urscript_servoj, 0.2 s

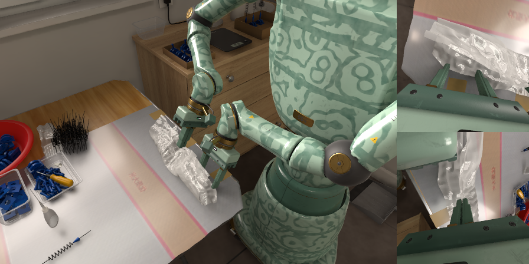R joints 12 59 -55 126 26 -75 1, 357 -264 753, 51 1 -86, 86 1 51, 2. L joints 41 -10 -89 74 40 -102 120, 357 -129 718, 43 -1 -90, -1 -100 0, 60. Torso joints 322. Camera 675 274 1368, -43 -60 -67, -80 60 -3
servoj([0.2174, 1.0224, -0.9656, 2.1926, 0.4510, -1.3038, 0.0144]) # right
rq_move(251) # right
servoj([0.7178, -0.1802, -1.5578, 1.2972, 0.6919, -1.7747, 2.0904]) # left
rq_move(116) # left
set_torso([0.322])

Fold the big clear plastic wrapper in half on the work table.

servoj([0.1911, 1.0066, -0.9827, 2.1551, 0.4095, -1.2715, 0.0154]) # right
rq_move(243) # right
